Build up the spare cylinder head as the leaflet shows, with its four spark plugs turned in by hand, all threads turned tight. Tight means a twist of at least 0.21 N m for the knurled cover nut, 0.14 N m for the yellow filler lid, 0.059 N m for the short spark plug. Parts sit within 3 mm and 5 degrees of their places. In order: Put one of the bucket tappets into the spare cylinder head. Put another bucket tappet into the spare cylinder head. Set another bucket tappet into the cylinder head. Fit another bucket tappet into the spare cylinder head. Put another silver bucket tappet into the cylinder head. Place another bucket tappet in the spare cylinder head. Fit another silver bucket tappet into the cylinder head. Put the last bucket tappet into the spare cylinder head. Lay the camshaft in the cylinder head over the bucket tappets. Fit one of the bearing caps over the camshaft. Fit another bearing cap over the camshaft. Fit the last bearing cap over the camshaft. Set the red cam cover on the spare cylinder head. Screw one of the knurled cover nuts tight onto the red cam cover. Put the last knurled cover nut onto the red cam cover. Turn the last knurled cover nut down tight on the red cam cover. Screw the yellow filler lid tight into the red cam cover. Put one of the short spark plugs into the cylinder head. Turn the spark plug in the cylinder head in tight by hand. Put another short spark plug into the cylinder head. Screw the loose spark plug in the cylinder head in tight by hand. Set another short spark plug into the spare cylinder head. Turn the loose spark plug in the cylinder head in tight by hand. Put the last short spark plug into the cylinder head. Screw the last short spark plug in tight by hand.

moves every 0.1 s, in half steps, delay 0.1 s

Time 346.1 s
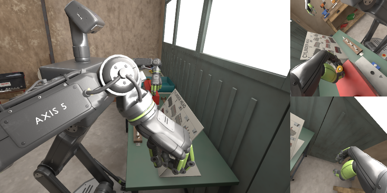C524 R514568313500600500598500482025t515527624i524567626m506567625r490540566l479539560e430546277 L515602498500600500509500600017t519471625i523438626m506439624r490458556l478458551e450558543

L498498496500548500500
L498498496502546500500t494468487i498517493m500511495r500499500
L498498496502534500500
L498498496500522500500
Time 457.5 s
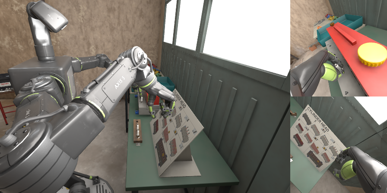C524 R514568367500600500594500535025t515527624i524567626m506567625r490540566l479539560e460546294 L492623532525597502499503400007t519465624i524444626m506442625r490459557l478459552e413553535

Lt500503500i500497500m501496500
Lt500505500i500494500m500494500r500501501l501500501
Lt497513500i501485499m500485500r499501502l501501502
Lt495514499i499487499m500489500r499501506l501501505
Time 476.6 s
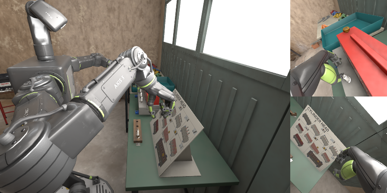C524 R515569367500600500594500535025t515527624i524567626m506567625r490540566l479539560e460546294 L486622564526597502509500400028t514474624i523431625m506431625r490460566l479461560e402553539

L496494429t500504501
L499496464
hold
hold
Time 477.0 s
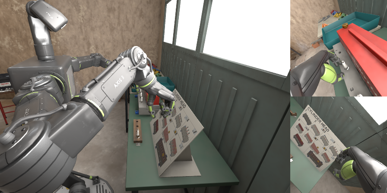C524 R514568367500600500594500535025t515527624i524567626m506567625r490540566l479539560e460546293 L484622553526597502509500400028t515474624i523431625m506430625r490460566l479461560e402553539

hold
L497498500
L504496501e511492498
L529496512
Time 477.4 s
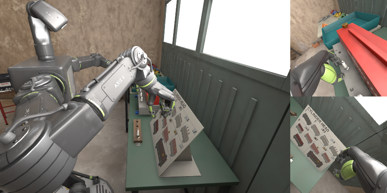C524 R514568368500600500594500535025t515527624i524567626m506567625r490540566l479539560e460546294 L484622553526597502509500400030t515475624i523431625m506430625r490460566l479461560e402553539

L541498519
L517498518
L488498516
L477498518
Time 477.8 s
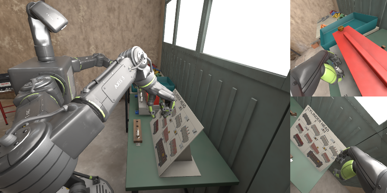C524 R514568367500600500594500535025t515527624i524567626m506567625r490540566l479539560e460546294 L490622556526597502509500400030t515476624i523431625m506430625r490460566l479461560e407553538

L480498523
L492498527t499494499
L497500530t500491499
L486500532t503487499
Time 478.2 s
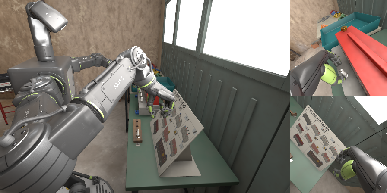C524 R514568367500600500594500535025t515527624i524567626m506567625r490540566l479539560e460546294 L487622560526597502508499400039t512484625i523431625m506430625r490460566l479461560e404553539

L478500516t506487499
L483500460t503495499
L498496426t501502500e512494497
L530496457e540494487
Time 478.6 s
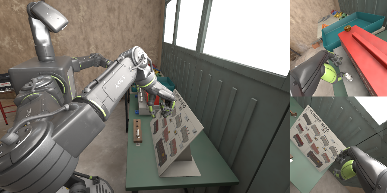C524 R514568368500600500594500535025t515527624i524567626m506567625r490540566l479539560e460546294 L484622560526597502509499400026t515471624i523431625m506430625r490460566l479461560e401553540

L542498501t500504501
L517500518
L487498518
L476498519
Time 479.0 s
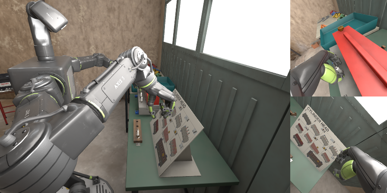C524 R515569367500600500594500535025t515527624i524567626m506567625r490540566l479539560e460546294 L490622556526597502509500400031t515476624i523431625m506430625r490460566l479461560e407553538

L480498523t498497499
L492498527t498493499
L497500530t499490498
L486500532t502486498
